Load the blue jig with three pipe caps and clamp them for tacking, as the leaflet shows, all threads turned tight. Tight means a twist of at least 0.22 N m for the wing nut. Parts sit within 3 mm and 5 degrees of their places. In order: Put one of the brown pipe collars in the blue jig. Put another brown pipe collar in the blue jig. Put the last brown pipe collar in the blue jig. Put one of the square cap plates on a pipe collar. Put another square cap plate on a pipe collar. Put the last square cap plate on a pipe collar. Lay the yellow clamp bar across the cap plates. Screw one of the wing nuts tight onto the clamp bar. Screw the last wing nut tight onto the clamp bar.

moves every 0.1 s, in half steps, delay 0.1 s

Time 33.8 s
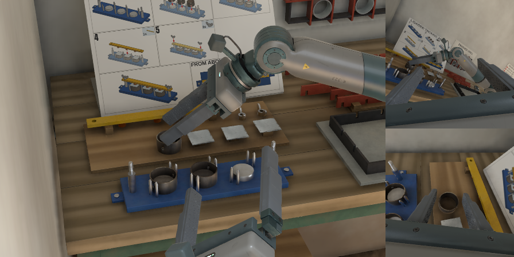C533 R486678515425566503503499600060e619648500 L514641433511486598575436483128e569689323

R502518499
hold
hold
hold
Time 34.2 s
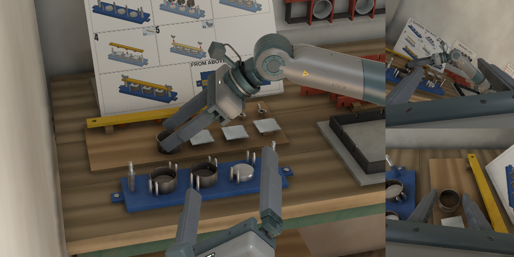C533 R486681515425566503503499600060e620650499 L514641433511486598575436483128e569689323

R502498499500500500481
hold
hold
hold
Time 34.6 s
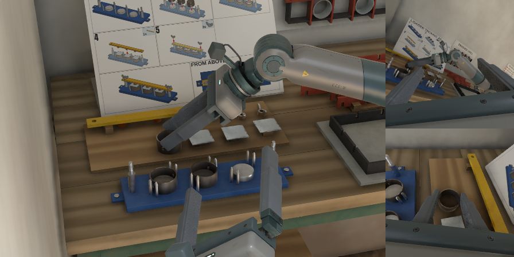C533 R486681515425566503503499600049e620650499 L514641433511486598575436483128e569689323

R502492499
R503470498
R508444494500498500500
R532428476500488500500
R564426456500474500500
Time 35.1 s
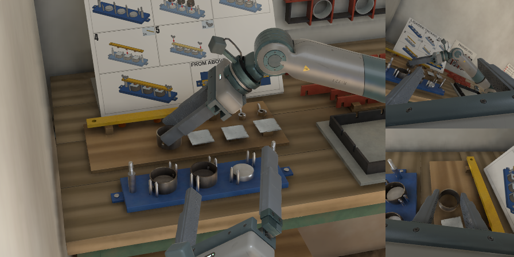C533 R486677515425566502502499600049e620649500 L514641433511486598575436483128e569689323

R595448433500462500500
R616468421498454501500
R627488413497450500500e604508523
R630498410497448500500
